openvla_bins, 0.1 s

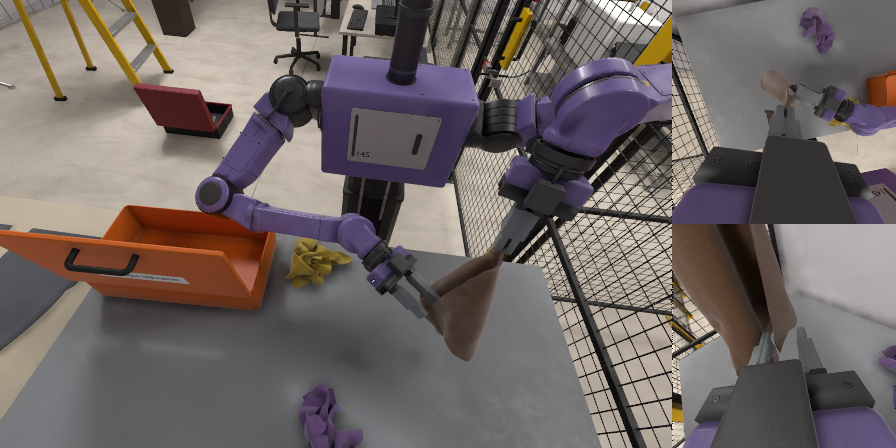R 183 164 628, 69 70 -19, -68 56 -47, 36. L 261 28 473, -21 81 54, -88 -40 26, 3. Base. Camera 1657, 4 -62 -78

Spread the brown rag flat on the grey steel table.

128 128 128 128 128 128 97 128 128 128 128 128 128 16 128 128 128
